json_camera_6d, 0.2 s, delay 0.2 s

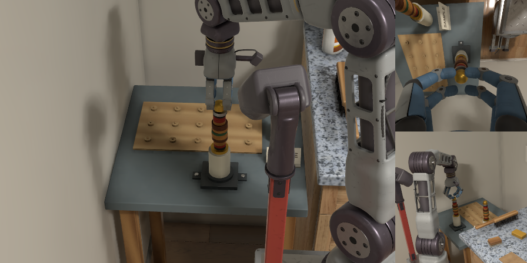R 50 -64 1478, 2 77 64, -9 64 -76, 14, tips 18 -16 130, 18 14 130, -18 14 130, -18 -14 130. Camera 1118, -2 -77 -64
{"arm": {"position": [0.050, -0.064, 1.478], "rotation": [0.996, 0.039, -0.080, -0.086, 0.641, -0.763], "gripper": 0.014, "thumb": [0.018, -0.016, 0.130], "index": [0.018, 0.014, 0.130], "middle": [-0.018, 0.014, 0.130], "ring": [-0.018, -0.014, 0.130]}}

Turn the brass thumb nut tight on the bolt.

{"arm": {"position": [0.050, -0.057, 1.485], "rotation": [0.898, -0.297, 0.326, 0.440, 0.569, -0.694], "gripper": 0.014, "thumb": [0.018, -0.015, 0.131], "index": [0.018, 0.015, 0.131], "middle": [-0.018, 0.015, 0.131], "ring": [-0.018, -0.015, 0.131]}}
